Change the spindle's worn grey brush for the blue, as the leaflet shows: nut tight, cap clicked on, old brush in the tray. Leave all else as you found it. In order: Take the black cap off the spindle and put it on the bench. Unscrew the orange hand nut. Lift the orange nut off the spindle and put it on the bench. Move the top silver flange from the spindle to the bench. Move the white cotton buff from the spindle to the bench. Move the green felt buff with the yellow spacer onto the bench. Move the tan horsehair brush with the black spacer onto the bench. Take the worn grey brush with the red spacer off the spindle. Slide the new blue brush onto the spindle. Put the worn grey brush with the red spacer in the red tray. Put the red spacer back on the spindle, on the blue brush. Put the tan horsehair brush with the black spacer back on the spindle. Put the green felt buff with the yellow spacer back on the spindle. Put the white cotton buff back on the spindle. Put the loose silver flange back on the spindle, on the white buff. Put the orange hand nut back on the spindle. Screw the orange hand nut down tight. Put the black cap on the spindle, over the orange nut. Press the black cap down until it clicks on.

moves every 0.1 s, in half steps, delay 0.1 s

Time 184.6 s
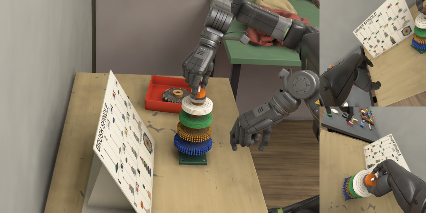C531 R545697608500600500438500422021t514521624i515571625m506544567r490540559l479540554e573660704 L571696536500600501600500504035t515488624i515419625m506456574r490460566l478461559e650684493

R503498503500592500500t506539485i506467487m500500497r500501498l500501498
R503498503501606501500
R501498501501612501500
R501498501500612500500t504538486i506465487m500501499r500501499l500501499
R503496503499606501500
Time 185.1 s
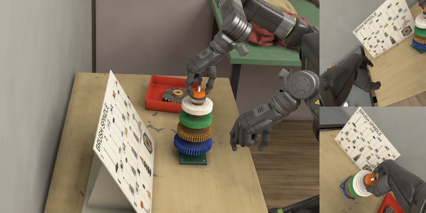C531 R545697608501600500400501493021t516522624i514572625m506544564r490541557l478541552e577647687 L571696536500600501600500504035t515488624i515419625m506456574r490460566l478461559e649685493

R503496503500568503500
R503498503501528501500t509538486r499501499
hold
Rt513537486i500464486
hold
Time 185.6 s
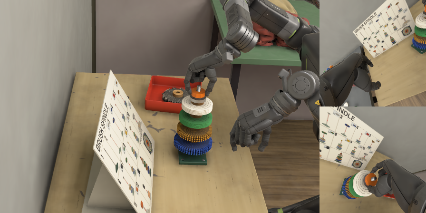C531 R545697608500600500405499532021t510523624i521572625m506545563r490543556l478542551e578645679 L571696536500600501600500504035t515488624i515419625m506456574r490460566l478461559e649685493

R501498504500510500500t513537485
R501498504499526499500
R503498503500538500500i505465487e510494462
R503498503500544500500
R503496503500536500500
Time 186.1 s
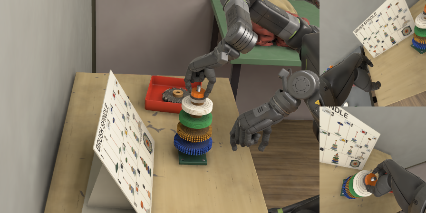C531 R544697608500600500413500549021t516522624i514572625m506545563r490543556l478542551e579645673 L571696536500600501600500504035t515488624i515419625m506456574r490460566l478461559e649685493

hold
R503498503500506500500
hold
hold
hold
